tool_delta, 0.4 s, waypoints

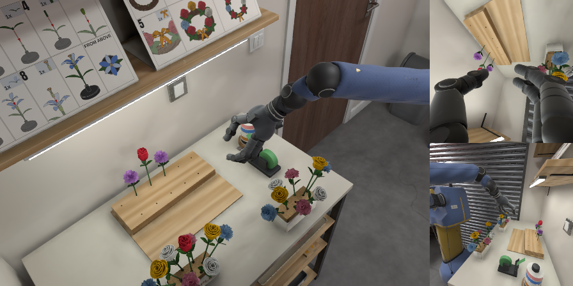R 5 828 786, -67 74 1, 24 23 -94, 51, tips 0 -38 176, 15 36 178, -15 36 178. Base. Camera 1156, -4 72 70, 100 6 0

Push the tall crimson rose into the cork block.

R424447604526501550501t500500500i500499500m500500500 B500500500
